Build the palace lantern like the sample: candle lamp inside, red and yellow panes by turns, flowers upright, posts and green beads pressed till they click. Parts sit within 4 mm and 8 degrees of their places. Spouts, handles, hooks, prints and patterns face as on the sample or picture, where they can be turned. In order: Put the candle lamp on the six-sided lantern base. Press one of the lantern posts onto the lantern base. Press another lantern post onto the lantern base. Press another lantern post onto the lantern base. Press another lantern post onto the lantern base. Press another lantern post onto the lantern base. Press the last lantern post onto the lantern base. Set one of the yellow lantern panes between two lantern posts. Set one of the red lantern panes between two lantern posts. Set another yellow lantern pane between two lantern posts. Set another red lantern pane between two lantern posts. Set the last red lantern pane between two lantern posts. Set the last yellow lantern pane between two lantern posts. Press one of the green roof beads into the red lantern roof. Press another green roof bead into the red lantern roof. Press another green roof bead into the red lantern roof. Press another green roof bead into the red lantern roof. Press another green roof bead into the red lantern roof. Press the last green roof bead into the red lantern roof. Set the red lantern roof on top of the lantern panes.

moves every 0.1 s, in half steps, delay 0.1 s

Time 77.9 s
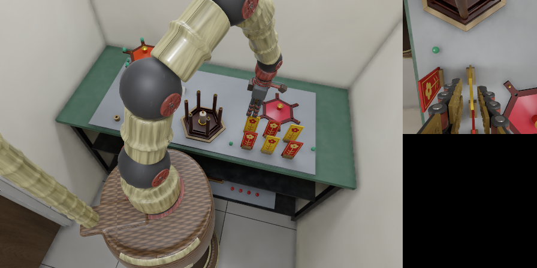C557 R562711419499600500523500597022e515562370

hold
hold
hold
hold
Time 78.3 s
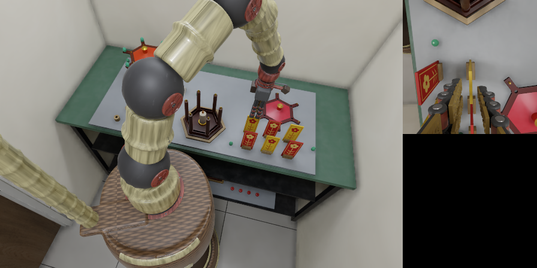C557 R562711419500600500522500598022e515562370

R501532498
R501560498500500500491
R499554497
R500524500
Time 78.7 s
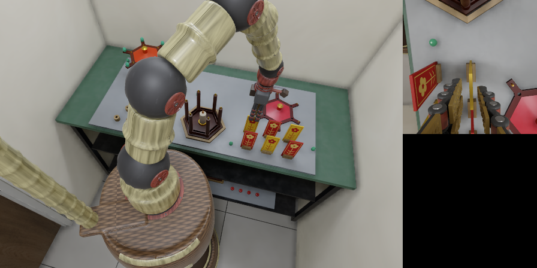C557 R562720419500600499522501598022e518568374

R497506497
hold
hold
R499496497500500500487
